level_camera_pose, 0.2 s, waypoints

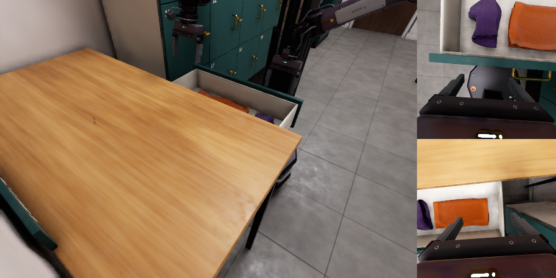R -84 354 876, -11 98 -14, -80 0 60, 110. L 304 463 827, -15 97 -21, -80 0 60, 100. Base. Camera 1227, 1 68 73, 100 -2 0
R479589469489598486420500560110 L576616457485597479420500560100 B500500500

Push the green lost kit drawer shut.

R479589469490598486420500560110 L571623451480595474420500560100
